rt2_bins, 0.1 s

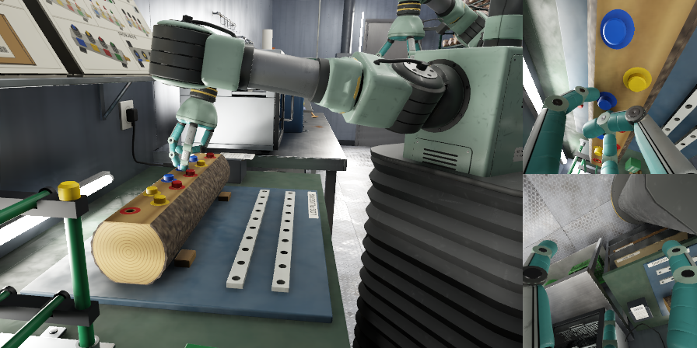R 362 -123 338, 0 0 -100, 0 100 0, 142, tips 0 -82 147, 71 41 147, -71 41 147. L 412 485 127, -2 28 -96, 7 -96 -28, 33, tips 0 -25 111, 21 -12 147, -21 -12 147. Base. Camera -405 731 331, 85 -46 -26, -47 -88 2

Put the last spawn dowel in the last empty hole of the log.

0 128 128 128 128 128 128 0 128 128 128 128 128 128 128 128 128 128 128 131 128 128 128 194 128 128 128 128 128 128 128 128 128 128 128 128
